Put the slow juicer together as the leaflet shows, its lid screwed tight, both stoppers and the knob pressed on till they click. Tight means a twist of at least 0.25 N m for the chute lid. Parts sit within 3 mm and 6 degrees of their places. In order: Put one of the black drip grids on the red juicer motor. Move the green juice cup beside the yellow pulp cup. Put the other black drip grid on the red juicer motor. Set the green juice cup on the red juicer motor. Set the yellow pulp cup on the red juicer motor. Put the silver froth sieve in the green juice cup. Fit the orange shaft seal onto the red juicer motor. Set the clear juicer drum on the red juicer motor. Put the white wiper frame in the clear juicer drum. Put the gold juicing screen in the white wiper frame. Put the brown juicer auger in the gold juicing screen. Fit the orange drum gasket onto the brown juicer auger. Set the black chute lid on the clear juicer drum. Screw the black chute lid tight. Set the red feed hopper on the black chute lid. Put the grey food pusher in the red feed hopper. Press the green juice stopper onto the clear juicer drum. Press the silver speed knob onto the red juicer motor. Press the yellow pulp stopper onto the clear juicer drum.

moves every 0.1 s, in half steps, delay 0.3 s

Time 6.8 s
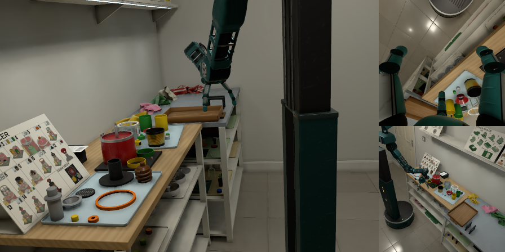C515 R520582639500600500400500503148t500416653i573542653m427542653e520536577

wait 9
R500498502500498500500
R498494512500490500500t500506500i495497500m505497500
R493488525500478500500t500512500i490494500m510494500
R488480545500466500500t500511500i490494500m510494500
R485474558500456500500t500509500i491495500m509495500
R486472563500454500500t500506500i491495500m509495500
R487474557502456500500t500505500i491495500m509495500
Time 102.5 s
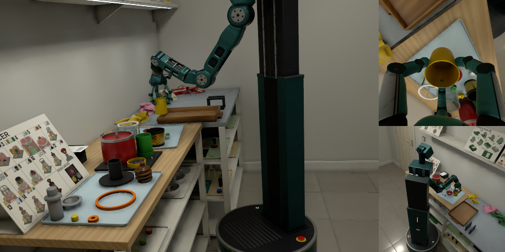C515 R452590740500600500527500404062t500462652i534519652m466520652e513561699

hold
R500498500
hold
hold
B500500502
hold
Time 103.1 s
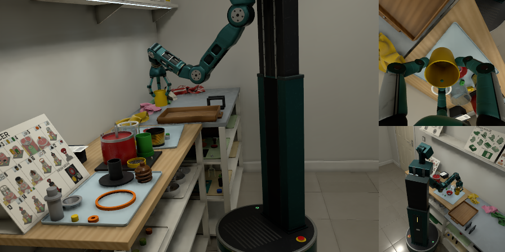C515 R452582744500600500511500401062t500462652i534519652m466520652e507556703

hold
hold
hold
hold
hold
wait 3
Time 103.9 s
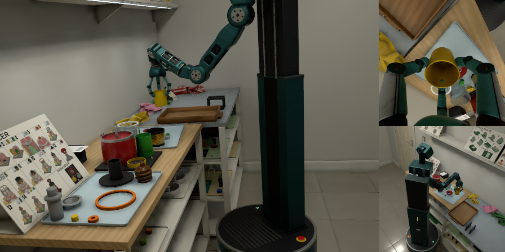C515 R452582743501600500512500401062t500462652i534519652m466520652e507556703

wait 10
R498488479500492500500
R494478456500484500500
R490480423500474500500
R487488394500466500500
R488496378500460500500
R491500372500460500500
R496504369500462500500
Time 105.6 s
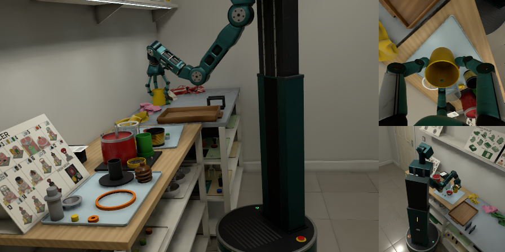C515 R450579731500600500527500404062t500462652i534519652m466520652e507557699

R498504369498462500500
R502504368498464500500
R508502369498468500500
R512502370498470500500
R514500370498472500500
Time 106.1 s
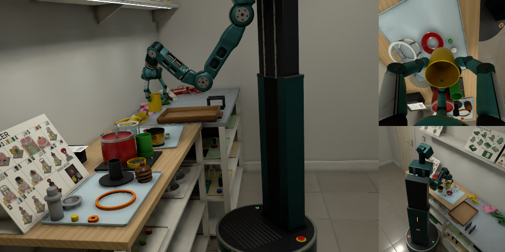C515 R448579696500600501560501420062t500462652i534519652m466520652e510562682

R516502371498474500500
R516502371498474500500
R516506371498474500500
R512508370498472500500
R506512371498468500500
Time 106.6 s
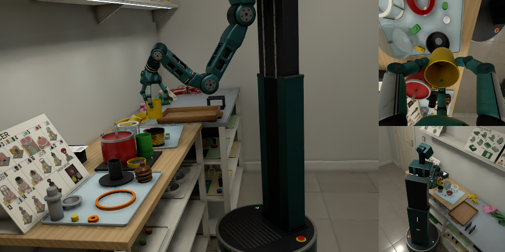C515 R452580660500600501579501439062t500462652i534519652m466520652e514563667

R497520373498464502500
R482534379498456502500
R464546390498448500500
R442560408498442500500
R426568427498442502500
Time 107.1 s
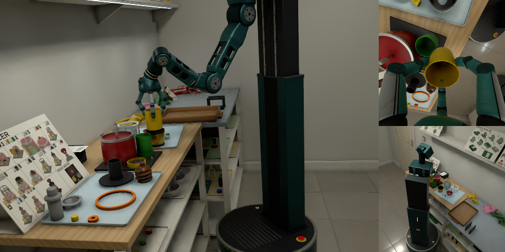C515 R453584625500600500594500466062t500462652i534519652m466520652e516560652

R427568454497450504500
R440560475495460503500
R461550489496476501500
R480538498497490504500
R493520503
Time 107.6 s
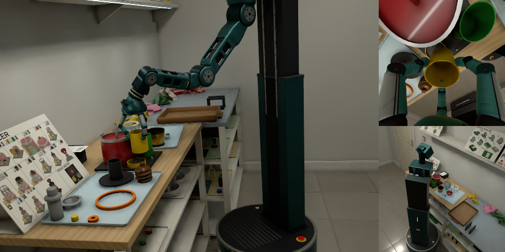C515 R437601604501600501599499515062t500462652i534519652m466520652e509551644

R497506504
Ri483491496m517490494
hold
hold
hold
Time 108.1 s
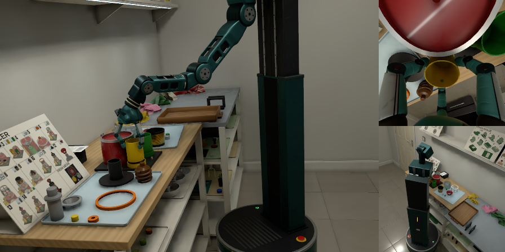C515 R433608603499600500597501523062t500462652i534519652m466520652e506548644

R500502500
R500504500
R500504500
R500504500
R502504500i483491495
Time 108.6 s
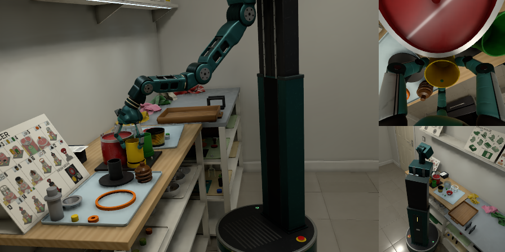C515 R433608603499600500597501523062t500462652i534520653m466520652e506548644

R502504502
R500506500
R500506500
R500506500
R500508500
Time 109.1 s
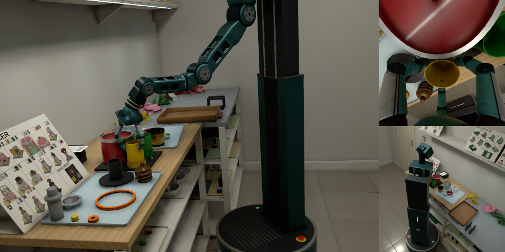C515 R433609603499600499597501523062t500462652i534520653m466520652e506548645

R500508500
hold
hold
Rt500510498i487493496m513492496
Rt500503499i495498499m505497499
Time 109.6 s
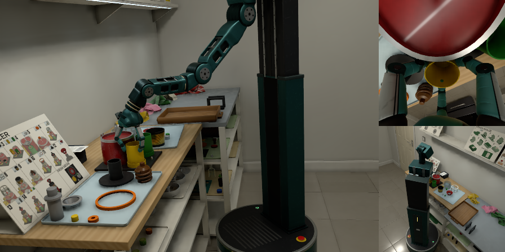C515 R433611603499600499597501523062t500462652i534520653m466520652e506548644

Rt500499500i501500500m499500500
Rt500499500i501501500
Rt500499500i502501500m499501500
Rt500498500i502501500m498501500
Rt500494500i505503500m495503500
Rt500491500i507504500m493504500
Rt500493500m495503500
hold
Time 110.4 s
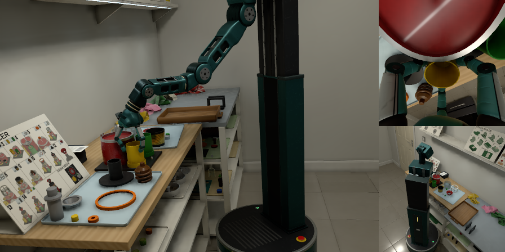C515 R433611603499600500597501523068t500459652i536521653m463521652e506548644

hold
R500498500
R500494500
R500476500
R500458500
R499450504
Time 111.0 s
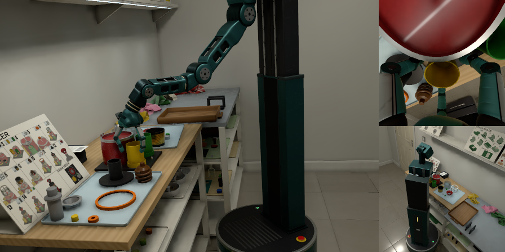C515 R433611603499600499597501523082t500451652i543525653m458524652e506548644

R498450512
R494442531
R492436551500502498500
R488434575500508498500
R483434594500516498500
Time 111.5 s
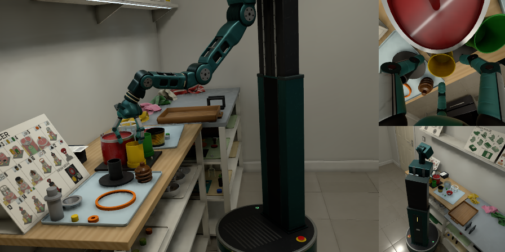C515 R433601604499600499597501523082t500451652i543525653m458524652e506549645

R478446606500530498500
R471460611502538498500
R467472614502538498500
R463480613500530500500
R464486605500518500500
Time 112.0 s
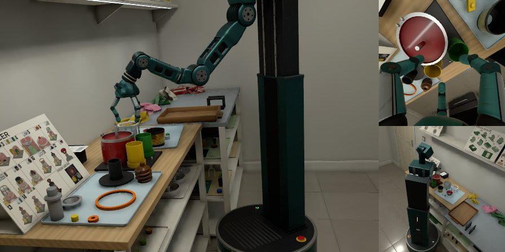C515 R430584626499600499599501510082t500451652i543525653m458524652e503551654

R468486594
R475488571502498500500
R483492548502496500500
R491496525
R497500508500498500500
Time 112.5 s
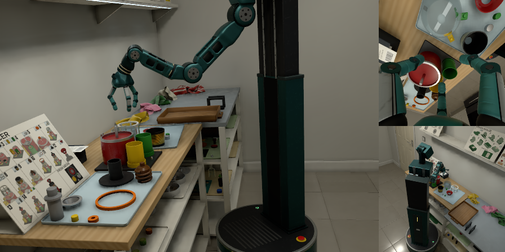C515 R421578655500600499599500488082t500451652i543525653m458524652e497548666

R500500500
hold
B499500500
B490500500
B475500500
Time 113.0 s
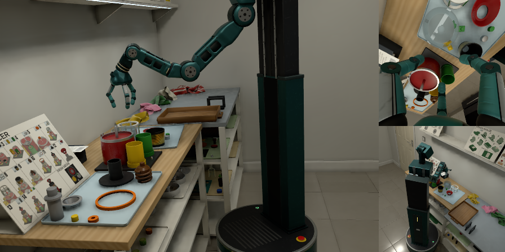C515 R418577661500600500600500490082t500451652i543525653m458524652e495547670

B461500500
B454500500
B454500500
B464500500
B480500500
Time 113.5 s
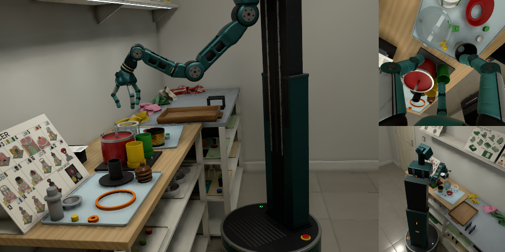C515 R426578665500600500600500490082t500451652i543525653m458524652e504547674

B495500502
B501500509
B501500518
B500500527
R508494499 B500500535
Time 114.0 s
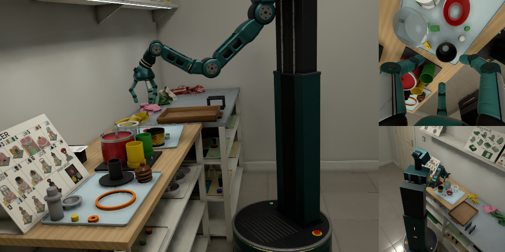C515 R442577672499600499600501490082t500451652i543525653m458524652e518547680

B500500543
B500500551
B500500557
R500502498 B500500563
R504498499 B500500568
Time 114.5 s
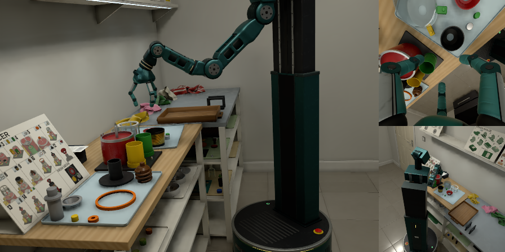C515 R446577654500600499600500501082t500451652i543525653m458524652e520547671

B500500572
B500500576
B500500580
B500500582
B500500582
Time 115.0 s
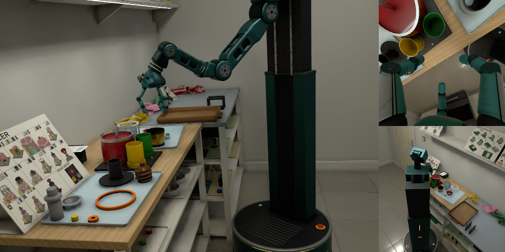C515 R461577617500600500597500525082t500451652i543525653m458524652e530547652

B500500582
B500500581
B500500578
B500500575
B500500571
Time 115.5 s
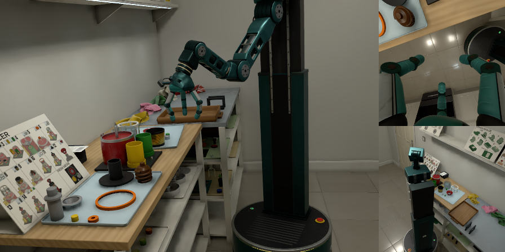C515 R492577579500600500584500554082t500451652i543525653m458524652e547547633

B500500566
B500500561
B500500554
B500500547
R498500502 B500500539
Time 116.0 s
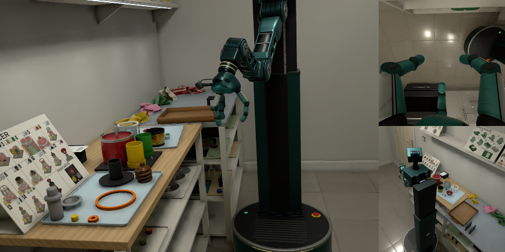C515 R529577554500600500566500575082t500451652i543525653m458524652e567547621

B500500532
B500500523
R498500500 B500500514
R496500499
B505500496
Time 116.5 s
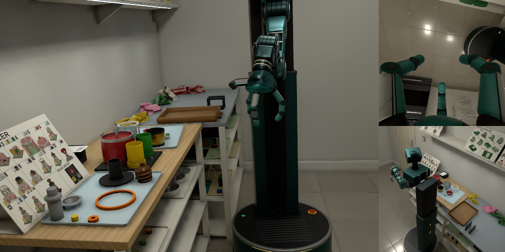C515 R555577544500600500553500585082t500451652i543525653m458524652e581547616

B513500487
B522499477
R499504494 B530499469
R497504495 B538499462
B546498455
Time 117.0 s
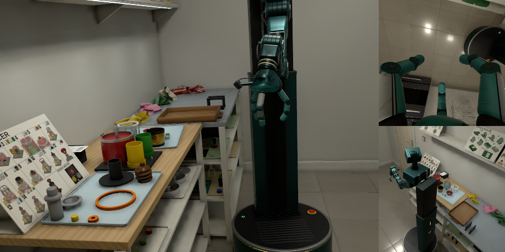C515 R556577542500600499552501585082t500451652i543525653m458524652e582547614

B553497447
B559497442
B563496439
R496504497 B566496435
B568496433
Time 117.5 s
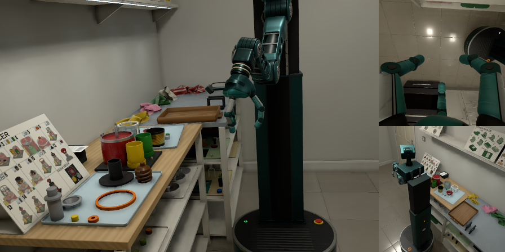C515 R530577528500600499565500576082t500451652i543525653m458524652e566547596

B569495432
B569495431
R498498502500502500500 B568495434
R498500500 B565496437
R502500502500500500500 B562496440
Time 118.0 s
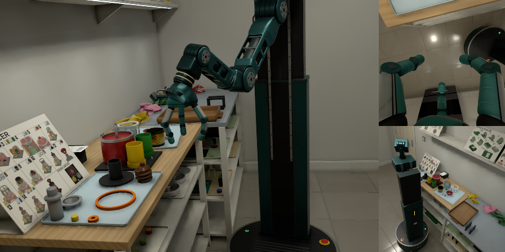C515 R484577515500600500582500558082t500451652i543525653m458524652e537547572

R502498502 B557497445
R502498502 B551497451
B544498457
B537498464
B528498472
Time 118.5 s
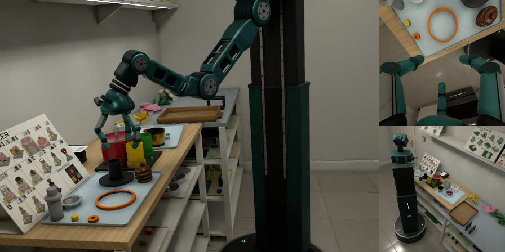C515 R439578513500600500593500536082t500451652i543525653m458524652e503547556

B520499481
R504496501 B511499491
R506496499
hold
hold
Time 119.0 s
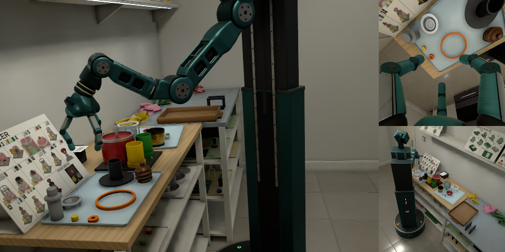C515 R414578517500600500597500524082t500451652i543525653m458524652e484547551

hold
R496502499
hold
hold
hold
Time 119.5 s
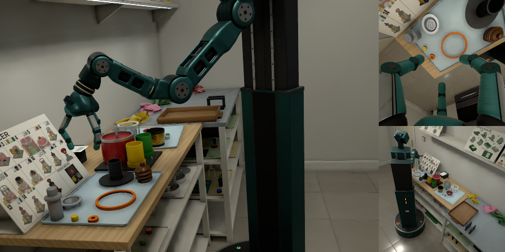C515 R415577517500600500597500524082t500451652i543525653m458524652e484547550

hold
R500506500
R500518500e500516500
R500530500e500532500
R500540500e500540500
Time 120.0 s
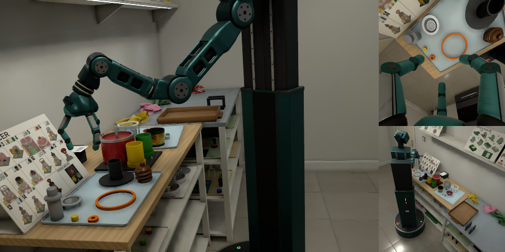C515 R414577517500600500597500523082t500451652i543525653m458524652e483547551

R500548500e502542500
R500548500e502542500
R500542500e500542500
R500540500e500542500
R500540500e500542500
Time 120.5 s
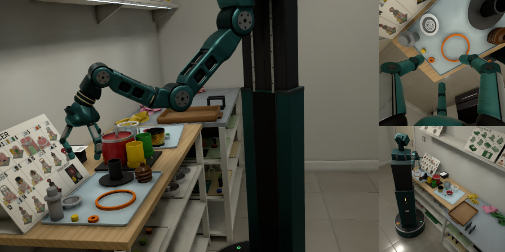C515 R414586517500600500597500523082t500451652i543525653m458524652e484555551

R500540500e500542500
R500540500e500542500
R500544500e500542500
R500542500e500542500
R500542500e500542500
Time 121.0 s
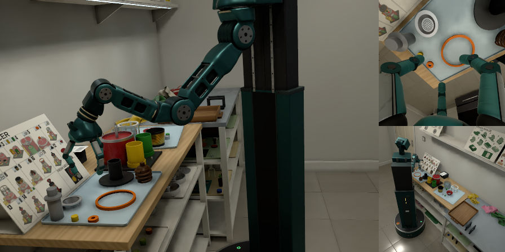C515 R414598517500600500597500523082t500451652i543525653m458524652e484567551

R500540500e500542500
R500542500e500542500
R500540500e500542500
R500534500e498540500
R500522500e496532497
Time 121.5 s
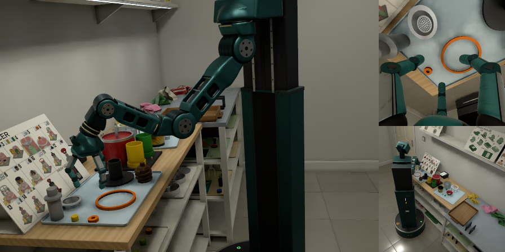C515 R414610517500600500597500523082t500451652i543525653m458524652e484578551

hold
R500502500
hold
R502502500
hold
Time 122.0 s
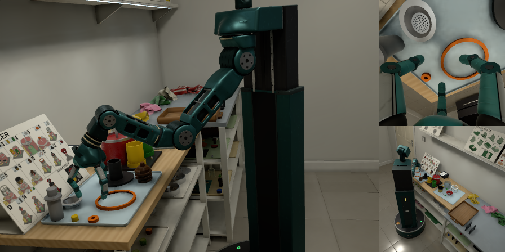C515 R414617517500600500597500523082t500451652i543525653m458524652e483587550

R498500500
R485498505500502500500
R468494510500506500500
R448492517500508500500
R433496522500510500500
R425504523500508500500
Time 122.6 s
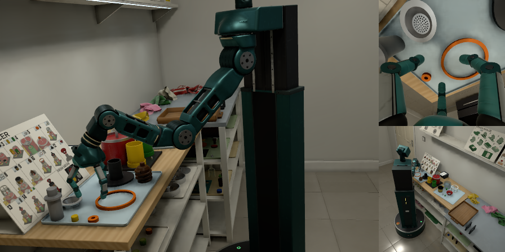C515 R413617518500600500597500523082t500451652i543525653m458524652e483586551

R425510523500506500500
R441516520500504502500
R463518513
R483512505
hold
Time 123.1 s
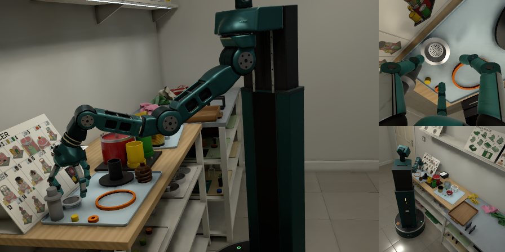C515 R395617523501600500599499516082t500451652i543525653m458524652e471572552

hold
hold
hold
hold
R498502498
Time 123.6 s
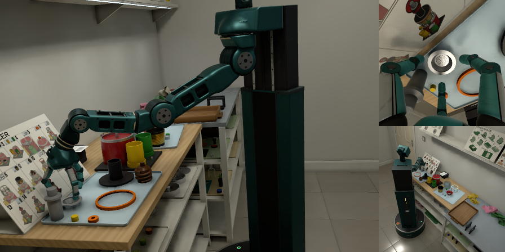C515 R390619525500600500599500515082t500451652i543525653m458524652e468567553

hold
hold
hold
R502508500500502500500
R502518502
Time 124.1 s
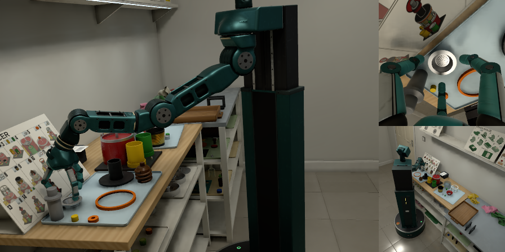C515 R390620525500600500599500515082t500451652i543525653m458524652e468567552

R502526500
R500524500
R500520500
R500514500
hold
R500502500
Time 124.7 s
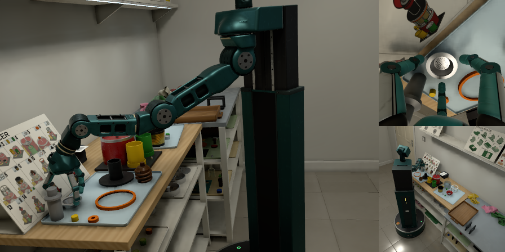C515 R390624525500600500599500514082t500451652i543525653m458524652e469568553

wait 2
Rt500503500i498499500m502499500
Rt500505500i496497500m504498500
Rt500505500
Rt500505500i496497500m504498500
Rt500505500i495497500m504498500
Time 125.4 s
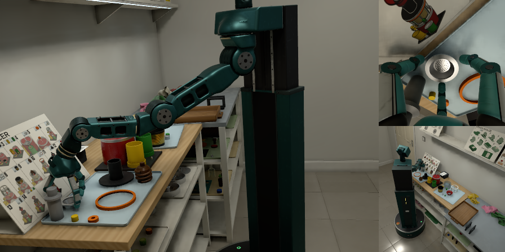C515 R390626525500600500599500514080t500452652i542524653m458524652e469568553

Rt500505500m504498500
Rt500500501i499499500m504498500
Rt500503500i496498499
Rt500506499i492495498m507496499
hold
hold
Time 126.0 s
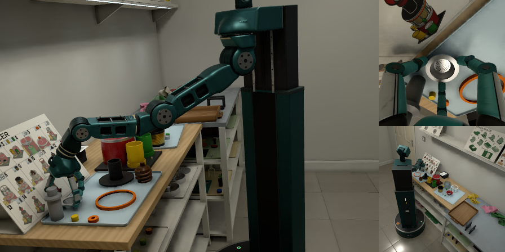C515 R390626525500600500599500514069t500458653i537522653m463521652e469568553

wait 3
R500496500
R500480500
R503462505
R512458525500502500500
R521462549500506500500
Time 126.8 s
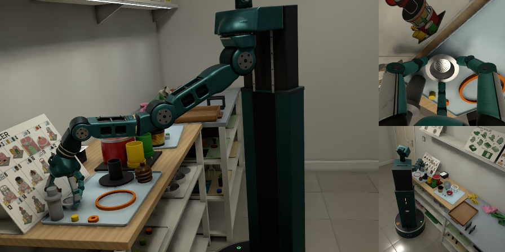C515 R390625525500600500599500514068t500459653i537521652m463521652e469568553

R533470573500516500500
R539476585500524498500
R533486573500524498500
R523492553500518498500
R511498527
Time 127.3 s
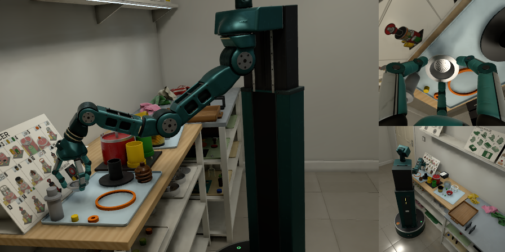C515 R396616537499600500600501506068t500459653i537521652m463521652e472577558

R502500509
hold
hold
R502498500
R502488500e500490500
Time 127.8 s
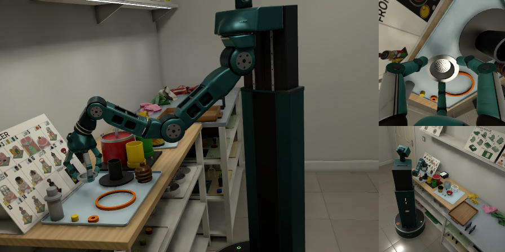C515 R400614546500600500600500495068t500459653i537521652m463521652e475584563

R500474500e500472500
R498460500e500460500
R500458500e500458500
R502466500e502464500
R500480500e502478500
